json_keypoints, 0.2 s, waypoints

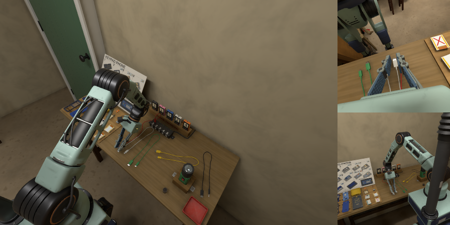R 355 172 43, -66 5 -75, 7 100 0, 20. Base. Camera 111 -299 867, 57 37 -73, 60 -79 7
{"arm": {"points": [434.5, 166.1, 132.6, 353.6, 152.4, 42.8, 356.5, 192.2, 43.0]}, "base": [0.0, 0.0, 0.000]}

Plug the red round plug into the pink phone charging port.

{"arm": {"points": [432.6, 164.9, 130.6, 351.8, 151.1, 40.8, 354.6, 191.0, 41.0]}, "base": [-0.1, 0.0, 0.000]}
